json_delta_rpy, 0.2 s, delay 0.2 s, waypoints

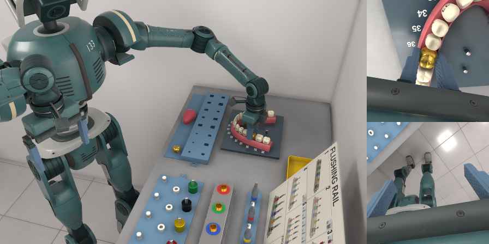R 358 -213 370, 0 0 -100, 0 -100 0, 110. L 473 455 55, 0 1 -100, -13 99 1, 26. Base. Camera 982 -467 923, -54 58 -62, 74 67 -3

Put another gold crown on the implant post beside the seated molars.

{"right": {"position": {"x": 0.1, "y": 0.1, "z": -0.1}}, "left": {"position": {"x": 0.0, "y": 0.0, "z": -1.0}, "rotation": {"roll": 0.0, "pitch": 0.0, "yaw": -0.6}, "grip": 0.28}}
